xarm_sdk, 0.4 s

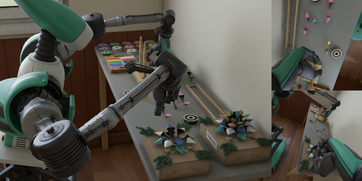R 415 -230 254, -8 8 -99, 25 97 6, 13, tips 17 27 106, 17 66 108, 6 44 74, -10 40 66, -22 39 59. L 520 416 171, -61 47 -63, -53 35 77, 21, tips 15 -29 125, 24 -65 126, 6 -65 125, -9 -40 66, -21 -39 59. Base. Camera 194 -1201 774, 14 90 -42, 99 -16 0
right.set_servo_cartesian([414.7, -229.9, 253.6, 176.4, -5.4, 165.9])
right.set_gripper_position(113)
right.move_thumb(17.4, 27.4, 106.5)
right.move_index(17.4, 66.4, 107.7)
right.move_middle(5.8, 43.8, 74.1)
right.move_ring(-9.9, 40.1, 65.7)
right.move_little(-21.7, 38.9, 59.4)
left.set_servo_cartesian([520.4, 415.7, 171.4, 129.3, 2.0, -126.0])
left.set_gripper_position(186)
left.move_thumb(14.8, -28.6, 124.8)
left.move_index(23.8, -64.7, 125.7)
left.move_middle(6.4, -64.6, 125.2)
left.move_ring(-9.5, -40.1, 65.7)
left.move_little(-21.4, -39.3, 59.4)
base.move(0.0, 0.0, 0.0)

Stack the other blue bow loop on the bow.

right.set_servo_cartesian([415.0, -228.5, 253.8, 176.5, -5.4, 165.9])
right.move_thumb(17.3, 27.9, 106.6)
right.move_index(17.4, 66.3, 107.6)
right.move_middle(5.7, 43.9, 74.3)
right.move_ring(-10.0, 40.0, 65.7)
right.move_little(-21.5, 38.9, 59.5)
left.set_servo_cartesian([520.7, 416.9, 170.6, 129.3, 1.9, -126.0])
left.move_thumb(15.0, -28.6, 124.8)
left.move_index(23.8, -64.8, 125.7)
left.move_middle(6.4, -64.7, 125.1)
left.move_little(-21.3, -39.3, 59.5)
base.move(10.5, 112.3, -4.9)
